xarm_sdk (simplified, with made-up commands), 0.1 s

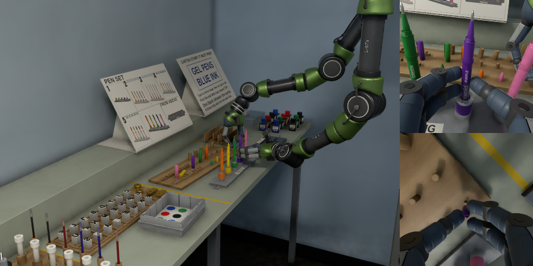R 617 -46 899, 0 0 -100, -69 -72 0, 2, tips 0 -11 145, 12 9 147, -12 7 146. L 529 79 924, 98 -1 -17, -1 -100 0, 7, tips 0 12 146, 12 -13 147, -12 -12 147. Base. Camera -95 1711 1545, 42 -85 -30, -90 -44 0
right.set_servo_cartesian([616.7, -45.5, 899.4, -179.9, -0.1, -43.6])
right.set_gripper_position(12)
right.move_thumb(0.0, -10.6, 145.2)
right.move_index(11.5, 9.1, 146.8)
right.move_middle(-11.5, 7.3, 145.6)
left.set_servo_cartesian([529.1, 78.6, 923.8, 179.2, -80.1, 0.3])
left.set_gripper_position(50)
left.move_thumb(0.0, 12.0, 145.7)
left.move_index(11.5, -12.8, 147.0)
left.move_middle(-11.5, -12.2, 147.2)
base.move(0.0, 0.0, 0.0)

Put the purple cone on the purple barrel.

right.set_servo_cartesian([616.1, -45.1, 929.7, -178.8, -7.7, -35.7])
right.set_gripper_position(0)
right.move_thumb(0.0, -8.8, 144.5)
right.move_index(11.5, 6.1, 145.7)
right.move_middle(-11.5, 7.2, 145.5)
left.set_servo_cartesian([529.1, 78.6, 923.8, 179.1, -80.1, 0.4])
left.set_gripper_position(0)
left.move_thumb(0.0, 9.4, 145.4)
left.move_index(11.5, -11.0, 146.7)
left.move_middle(-11.5, -10.0, 146.4)
